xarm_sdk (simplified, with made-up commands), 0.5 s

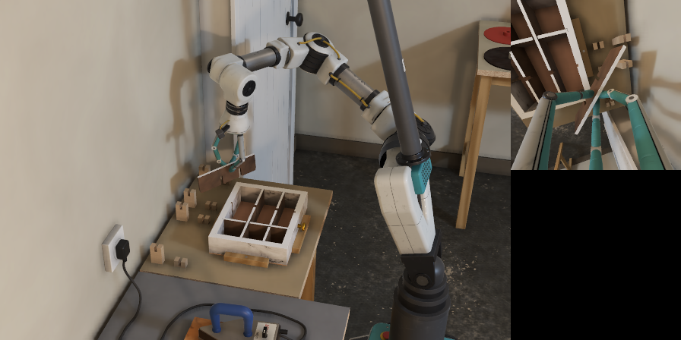R 588 8 958, 16 -8 -98, 77 -61 17, 0, tips 0 -10 197, 3 2 199, -3 3 198. Camera -115 1712 2112, 29 -79 -53, -94 -34 0
arm.set_servo_cartesian([588.1, 8.1, 958.4, 170.2, -2.1, 51.7])
arm.set_gripper_position(0)
arm.move_thumb(0.0, -9.6, 196.8)
arm.move_index(2.6, 2.3, 199.2)
arm.move_middle(-3.4, 2.7, 198.0)

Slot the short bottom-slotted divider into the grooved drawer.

arm.set_servo_cartesian([462.5, 52.6, 934.5, 169.7, 0.3, 6.1])
arm.set_gripper_position(349)
arm.move_thumb(0.0, 26.5, 179.0)
arm.move_index(-45.4, -26.1, 162.6)
arm.move_middle(41.8, -24.8, 165.5)
